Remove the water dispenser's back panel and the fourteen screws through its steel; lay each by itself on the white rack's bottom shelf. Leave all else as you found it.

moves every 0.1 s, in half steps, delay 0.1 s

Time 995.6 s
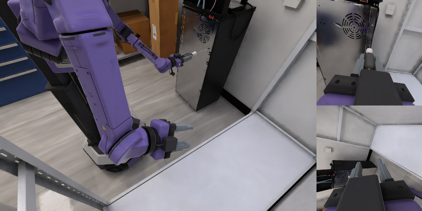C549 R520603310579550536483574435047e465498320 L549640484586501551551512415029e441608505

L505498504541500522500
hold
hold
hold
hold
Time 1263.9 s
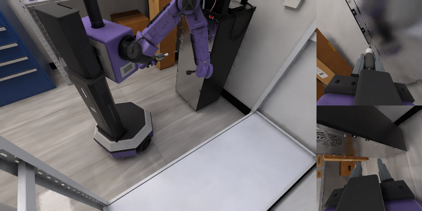C549 R570651465523550583539574445047e527546429 L504687560586500551538566435029e382649540

hold
L503500502506500505500
hold
hold
hold
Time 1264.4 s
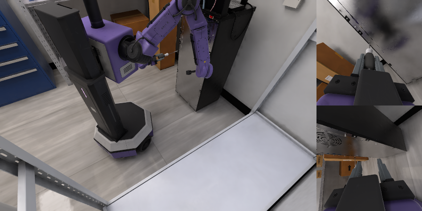C549 R570651465523550583539574445047e527546429 L505686561586500551531580449029e383649540

L505500504459500478500
L506500505419500454500e502506494
L506500505386500435500e500508493
L506500505375500427500e501508491
L506500505369498425500e502506494
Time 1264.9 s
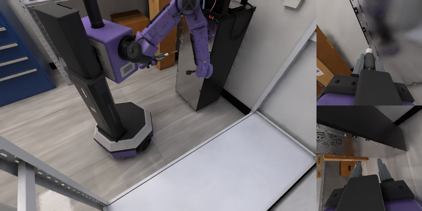C549 R570651465523550583539574445047e527546429 L505687561586500551546545423029e382649539

L506500505367500424500e501504496
L506500505366500423500e501504496
L506500505366500423500e502504494
L506500505367498424500e502504494
L506498505367500424500e504502495
